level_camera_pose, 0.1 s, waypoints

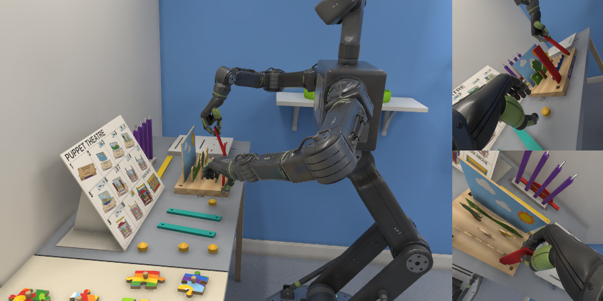R -28 456 1557, 34 94 -9, -93 35 10, 0, tips 15 38 124, 24 53 125, 6 54 125, -10 42 56, -22 41 51. L -7 516 1191, -26 87 42, 46 49 -74, 45, tips 15 -17 124, 21 -76 125, 4 -77 125, -12 -78 122, -27 -79 109. Base. Camera 1413, 1 32 95, 100 -2 0
R493614639534594491407535510000t500500500i500500500m500500500r500500500l500500500 L498629548474587542546549426045t500500500i500500500m500500500r500500500l500500500 B500500500

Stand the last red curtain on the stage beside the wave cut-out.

R500613638516599498402516514000t502516494i498492497m500493497l501499501 L498629548474587541547549426045
